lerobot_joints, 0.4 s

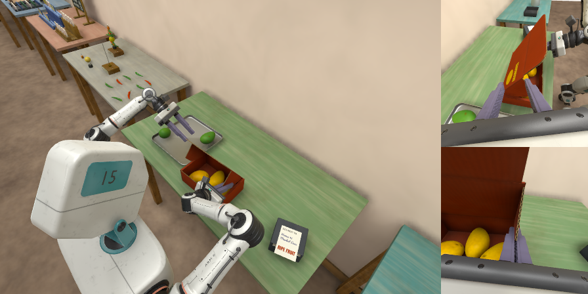R joints 112 3 -119 110 -141 80 123, 556 27 121, 89 4 -46, 2 -100 -3, 3. L joints 94 63 -72 70 -51 86 -53, 549 307 247, 23 -73 -64, -93 -36 7, 51. Torso joints 342. Base. Camera 78 -410 1046, 48 50 -72, 72 -69 0
{"right_j1.pos": 111.6, "right_j2.pos": 2.8, "right_j3.pos": -118.8, "right_j4.pos": 110.2, "right_j5.pos": -140.6, "right_j6.pos": 80.3, "right_j7.pos": 123.5, "right_grip.pos": 2, "left_j1.pos": 94.2, "left_j2.pos": 62.8, "left_j3.pos": -72.0, "left_j4.pos": 70.2, "left_j5.pos": -51.5, "left_j6.pos": 86.3, "left_j7.pos": -53.5, "left_grip.pos": 40, "t1.pos": 342.4, "forward.pos": 0.0, "left.pos": 0.0, "turn_left.pos": 0.0}

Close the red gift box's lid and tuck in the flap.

{"right_j1.pos": 111.5, "right_j2.pos": 2.7, "right_j3.pos": -118.7, "right_j4.pos": 109.9, "right_j5.pos": -140.3, "right_j6.pos": 80.0, "right_j7.pos": 123.1, "right_grip.pos": 0, "left_j1.pos": 97.9, "left_j2.pos": 45.1, "left_j3.pos": -69.8, "left_j4.pos": 47.3, "left_j5.pos": -48.7, "left_j6.pos": 100.4, "left_j7.pos": -66.9, "left_grip.pos": 40, "t1.pos": 342.4, "forward.pos": 0.1, "left.pos": -0.1, "turn_left.pos": 0.0}
